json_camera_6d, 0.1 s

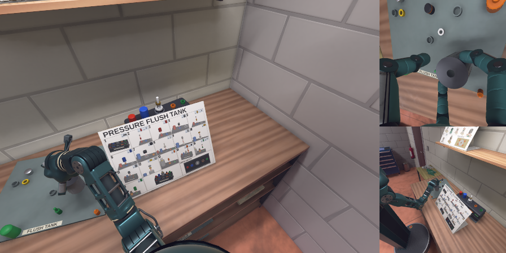R -442 180 598, -49 54 69, 84 49 21, 56, tips 0 -31 150, 33 19 152, -33 19 152. Base. Camera 691, 0 -71 -70
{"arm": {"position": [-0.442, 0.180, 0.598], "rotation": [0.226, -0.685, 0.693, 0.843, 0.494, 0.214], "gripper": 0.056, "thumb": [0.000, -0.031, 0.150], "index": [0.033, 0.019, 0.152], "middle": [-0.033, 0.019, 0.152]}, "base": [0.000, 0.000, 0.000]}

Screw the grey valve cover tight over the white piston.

{"arm": {"position": [-0.444, 0.125, 0.610], "rotation": [0.285, -0.673, 0.682, 0.829, 0.530, 0.177], "gripper": 0.041, "thumb": [0.000, -0.031, 0.150], "index": [0.023, 0.014, 0.149], "middle": [-0.023, 0.014, 0.149]}, "base": [0.000, 0.000, 0.000]}
